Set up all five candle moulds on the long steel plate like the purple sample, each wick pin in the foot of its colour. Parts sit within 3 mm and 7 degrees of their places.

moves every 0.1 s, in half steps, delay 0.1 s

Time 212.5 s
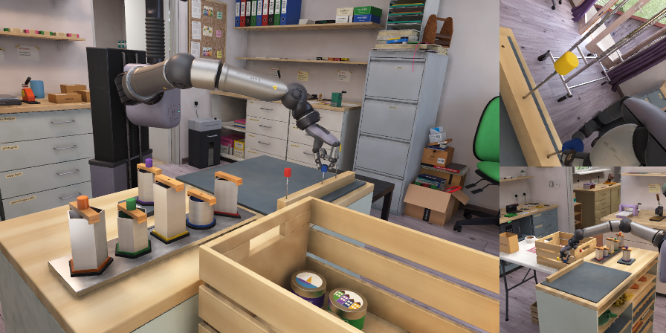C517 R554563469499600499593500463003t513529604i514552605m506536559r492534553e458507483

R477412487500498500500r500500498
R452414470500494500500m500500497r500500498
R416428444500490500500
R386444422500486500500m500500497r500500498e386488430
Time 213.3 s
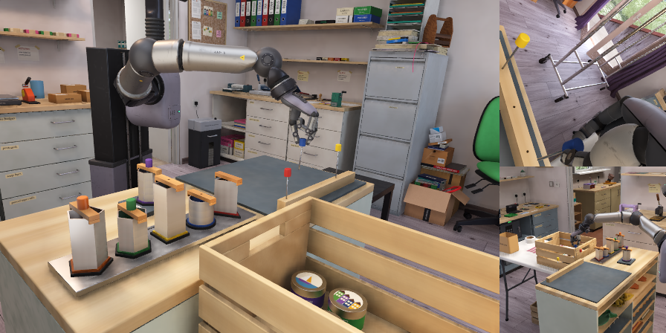C517 R527542449500600499597500475003t513529604i513552605m506537553r492534548e431502469

R345464396500478500500
R345464396500480500500
R345464396501480502500r500501499
R348468397501480502500
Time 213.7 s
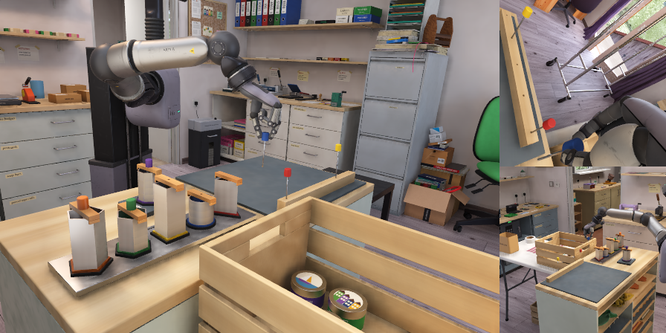C517 R502536432501600499599499486003t513529604i513552605m506537553r492535547e413508464

R359484406501480502500
R379506420500484500500
R413534442500488500500
R446552465
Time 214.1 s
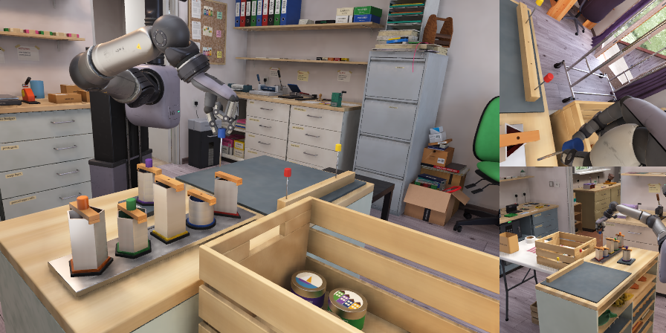C517 R484535419501600500600499494003t513529604i513552605m506537553r492536546e405513463

R473550484
R490538495
R498524501
R501516502
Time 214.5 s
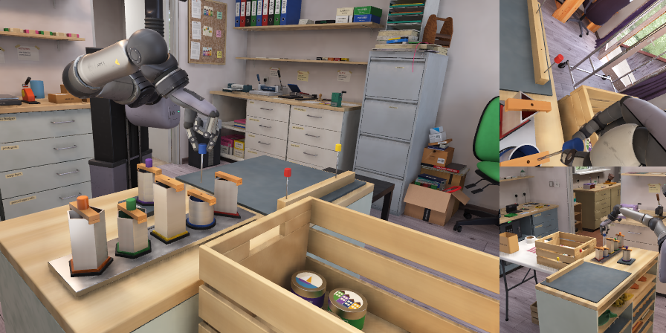C517 R479543416500600500600500497003t513529604i513552605m506537553r492536546e403516463

hold
R501504502
hold
hold
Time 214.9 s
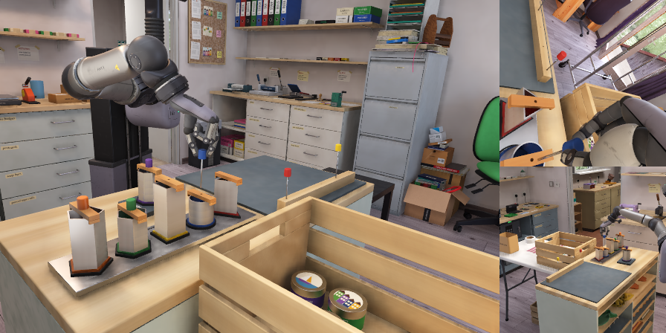C517 R479544416500600500600500496003t513529604i513552605m506537553r492536546e403516463

hold
R499504503501500497500
R497510505501500496500
R496514506502500493500
R496514506
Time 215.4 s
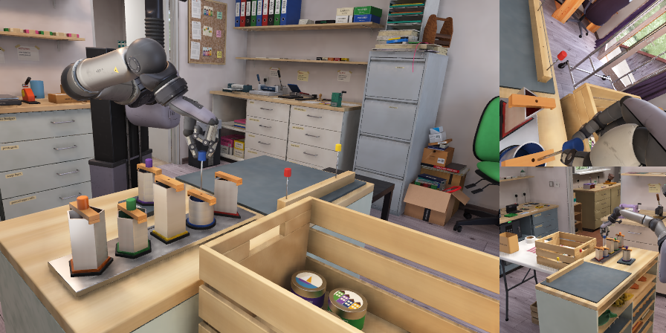C517 R479546416502600500600498496003t513529604i513552605m506537553r492536546e401517463

R497510503501500496500
R499506503
R501506502
R501506502
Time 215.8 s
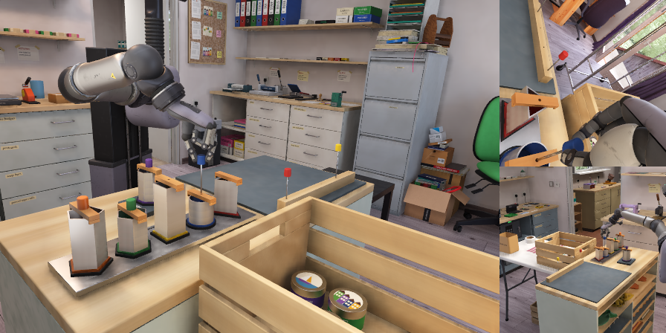C517 R479547416504600501600496496003t513529604i513552605m506537553r492536546e400519463

R501506502
R501506502
hold
hold
